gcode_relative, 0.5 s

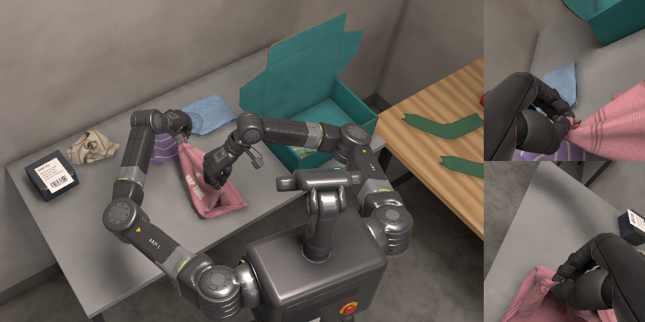R 427 68 154, 0 -5 -100, 0 100 -5, 0, tips 15 42 125, 22 55 126, 5 52 126, -13 47 122, -27 49 109. L 638 109 145, 6 -10 -99, -52 85 -11, 0, tips 13 -50 119, 21 -58 126, 3 -58 125, -13 -51 122, -27 -53 109. Base. Camera -474 423 1560, 54 -26 -80, -38 -92 3

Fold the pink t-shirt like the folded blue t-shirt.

T1 G91 G1 X-1.0 Y4.6 Z2.9 A-0.2 B0.0 C0.4 S0.0
T2 G91 G1 X-0.9 Y4.4 Z1.5 A-0.1 B-0.1 C-0.7 S0.0
